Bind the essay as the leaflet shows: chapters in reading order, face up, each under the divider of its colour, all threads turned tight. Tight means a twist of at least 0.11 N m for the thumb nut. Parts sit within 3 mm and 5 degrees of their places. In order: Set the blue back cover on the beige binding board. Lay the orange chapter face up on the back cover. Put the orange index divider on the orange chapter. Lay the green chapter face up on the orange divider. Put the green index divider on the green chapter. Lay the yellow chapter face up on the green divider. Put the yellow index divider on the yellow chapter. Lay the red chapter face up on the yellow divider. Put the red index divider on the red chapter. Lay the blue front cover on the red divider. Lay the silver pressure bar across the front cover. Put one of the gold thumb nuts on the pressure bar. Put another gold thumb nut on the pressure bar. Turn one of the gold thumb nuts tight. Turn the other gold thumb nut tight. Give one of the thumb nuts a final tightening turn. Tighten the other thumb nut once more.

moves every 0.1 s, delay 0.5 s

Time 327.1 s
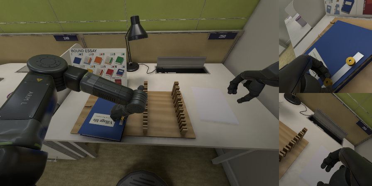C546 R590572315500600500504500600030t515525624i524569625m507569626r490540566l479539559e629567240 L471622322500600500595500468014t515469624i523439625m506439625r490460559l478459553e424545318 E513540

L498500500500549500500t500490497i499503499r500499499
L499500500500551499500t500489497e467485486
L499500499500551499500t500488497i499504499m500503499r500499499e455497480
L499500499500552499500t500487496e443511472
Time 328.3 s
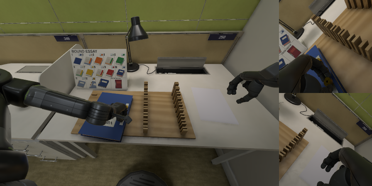C546 R590573316500600500504500600030t515525624i524569625m507569626r490540566l479539559e630567240 L471623323499600500447499415013t517467624i524438625m507439625r490457556l478458551e387544297 E513540

L499500500500521500500e510479505
L499500500500521500500m500503499e510486506
L499500500500520500500t499495498m500502499r500500501e503500503
L499500500500520500500t499496498i499502499e497514501
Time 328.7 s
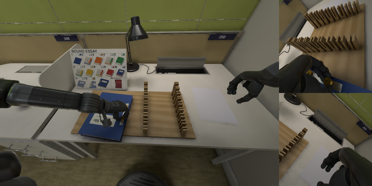C546 R590572316500600500504500600030t515525624i524569625m507569626r490540566l479539559e630567240 L471623322499600500414500449014t515468624i524438625m506439625r490457556l478458551e383538292 E513540

L500499500500520500500l501501501e493524500
L499499500500521500500t499494498i499503499m500503499
L499499500500528500500t500489497i499506498m500505498e499529504
L499499500500539500500t500486496i499507498m500507498l500499499e508530512
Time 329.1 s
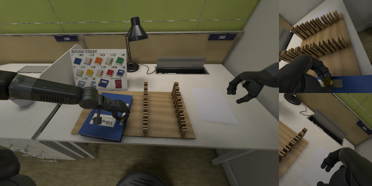C546 R590573316500600500504500600030t515525624i524569625m507569626r490540566l479539559e630566240 L471623323499600500403499477014t515467624i524438625m506439625r490457556l478458551e386533294 E513540

L499500499500548499500i499508498r499499499
L500499499500551500500
L500499499500552500500t500489496i499507498e535504528
L500500499500551500500t500490497i499506498m500505498
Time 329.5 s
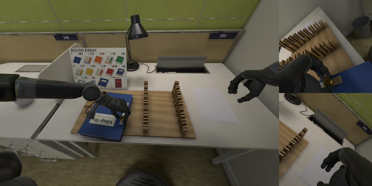C546 R590572315500600500504500600030t515525624i524569625m507569626r490540566l479539559e630566240 L471622322499600500400499507014t515467623i523438625m506439624r490457557l479459552e385543294 E513540

L499499499500545500500t500491497i499505498m500504498
L499499499500535501500t500492498i499504499e527499516
L499499499500520501500t500496499i500502499m500502499
Lt500499500i500500501m500500501
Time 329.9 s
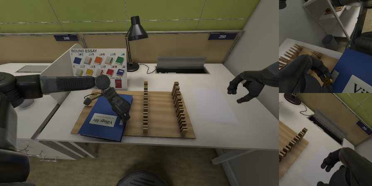C546 R590572316500600500504500600030t515525624i524569625m507569626r490540566l479539559e630567240 L471623322500600500437500578013t515467624i524439625m506439625r490457556l478458551e395550304 E513540

L499499499500495500500t500501500i500499500m500499500
L499500499500483500500t500501500i500498500m500498500
L499500499500471500500t500502500i500497500m500498500e479498488
L499499499501459500500t500502500i500497500m500497500
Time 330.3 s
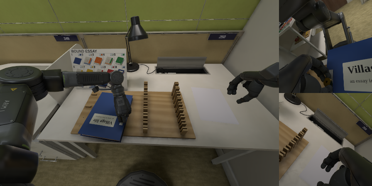C546 R590572315500600500504500600030t515525624i524569625m507569626r490540566l479539559e630567239 L471623322500600500474500597014t514468624i524439625m506439624r490457556l478458551e406550311 E513540

L499499499501452500500t501503500m500497500
L499499499500449500500t501502500e464496472
L499498500500451499500i500498500m500497500r500502503l501502503
L500498500501455499500t500501500r500501503l500501503
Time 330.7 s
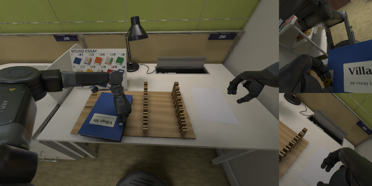C546 R590572315500600500504500600030t515525624i524569625m507569626r490540566l479539559e630567239 L471623322500600500454500589018t514470624i524437625m506437625r490457556l478458551e401550309 E513540

L500499499501458500500i500498500r500502506l500501504e482489481
L500499499500465500500t500501500r500501504l500501502
L500499499500469499500r500500502l500500502
L500499499500470499500r500500502l501502503
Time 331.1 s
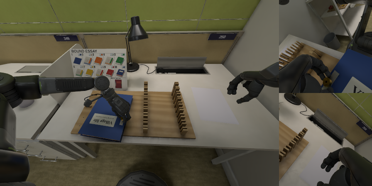C546 R590572316500600500504500600030t515525624i524569625m507569626r490540566l479539559e630567240 L471623323499600500407499536023t515473624i524434625m506434625r490457557l478458552e388548298 E513540

L500498498500471500500
L500499499500470500500r500500502l501501503
L500499500501470500500r500500502
L500499500501468500500
